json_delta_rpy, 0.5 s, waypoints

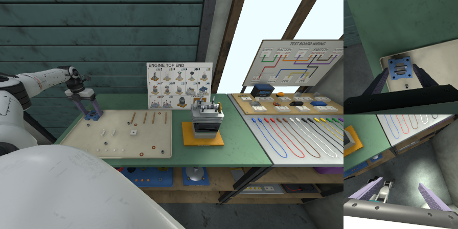R 405 -302 299, 0 0 -100, 0 -100 0, 128. L 310 757 31, 0 0 -100, 49 -87 0, 86. Base. Head 34 42. Camera 139 47 506, 62 42 -67, 56 -83 0

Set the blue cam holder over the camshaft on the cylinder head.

{"left": {"position": {"x": 0.3, "y": -0.5, "z": 18.5}, "rotation": {"roll": 0.0, "pitch": 0.0, "yaw": -0.2}, "grip": 0.51}, "base": {"forward": 0.1, "left": 0.1, "turn_left": 0.0}}
